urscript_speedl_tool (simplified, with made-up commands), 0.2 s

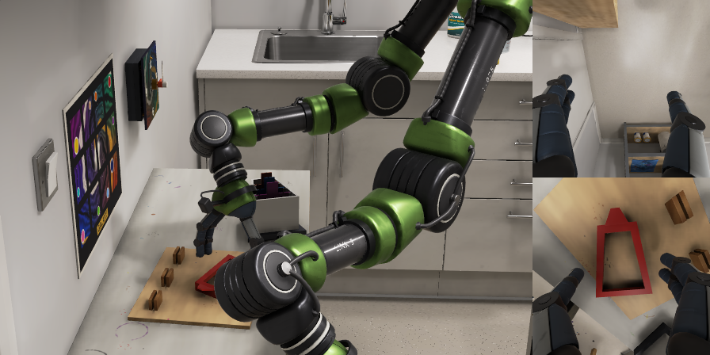R -74 764 1494, -11 99 -13, -78 0 62, 106, tips 0 -62 145, 12 61 146, -12 61 146. L 60 696 854, 0 100 0, 99 0 -15, 126, tips 0 75 145, 12 -74 147, -12 -74 147. Base. Camera 823, 0 37 93, 100 0 0

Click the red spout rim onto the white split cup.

right: speedl(in_tool([-0.004, 0.000, 0.039, 0.00, 0.00, 0.00]), a=5)
right: rq_move(39)
right: set_thumb([0.000, 0.000, 0.000])
right: set_index([0.000, 0.000, 0.000])
right: set_middle([0.000, 0.000, 0.000])
left: speedl(in_tool([0.000, 0.000, 0.000, 0.00, 0.00, 0.00]), a=5)
left: rq_move(0)
left: set_thumb([0.000, 0.000, 0.000])
left: set_index([0.000, 0.000, 0.000])
left: set_middle([0.000, 0.000, 0.000])
set_base([0.000, 0.000, 0.00])
